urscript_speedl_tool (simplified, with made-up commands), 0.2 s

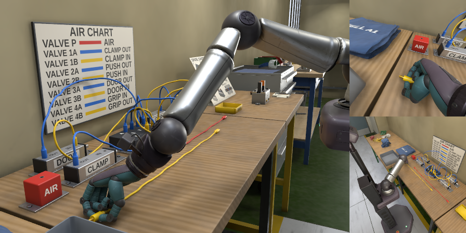R -171 369 581, -24 88 -42, -87 0 49, 4, tips 18 32 107, 18 59 108, 6 43 73, -10 40 67, -21 39 60. Base. Camera 366, 0 24 97, 100 2 0

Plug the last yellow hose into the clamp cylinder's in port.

speedl(in_tool([0.000, 0.000, 0.000, 0.00, 0.00, 0.00]), a=5)
rq_move(255)
set_thumb([0.004, 0.013, -0.014])
set_index([0.005, -0.018, -0.018])
set_middle([0.002, 0.002, -0.009])
set_ring([0.000, 0.000, -0.008])
set_little([-0.001, 0.003, -0.010])
set_base([0.000, 0.000, 0.00])
